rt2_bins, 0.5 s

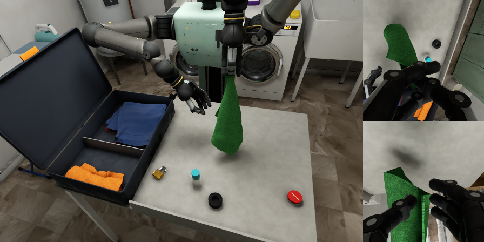R 419 60 211, 0 64 -77, -100 0 0, 17, tips 0 -19 145, 23 17 147, 0 16 147, -23 17 147. L 462 175 429, 34 6 -94, 92 17 34, 0, tips 0 -4 141, 23 12 140, 0 -17 150, -23 12 140. Base. Camera 1106 271 853, -65 -30 -70, -32 94 -10

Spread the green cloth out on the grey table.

0 130 147 121 128 128 128 219 128 128 128 128 128 128 128 128 128 128 128 128 128 128 128 128 128 128 255 128 128 128 128 128 128 128 128 128 128 128 128 128 128 128
